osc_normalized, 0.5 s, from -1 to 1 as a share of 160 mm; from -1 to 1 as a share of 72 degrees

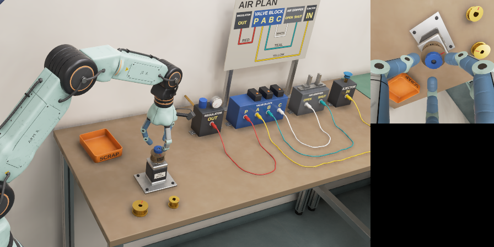R 541 140 1037, 1 0 -100, -88 -48 -1, 44, tips 0 -30 147, 26 15 147, -26 15 147. Base. Camera -137 -1049 2031, 45 70 -55, 87 -48 11

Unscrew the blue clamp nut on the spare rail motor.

[-0.014, -0.005, -0.127, 0.000, 0.000, 0.000, 0.64, 0.000, 0.062, -0.019, -0.077, -0.047, -0.032, 0.077, -0.047, -0.032, 0.000, 0.000, 0.000]
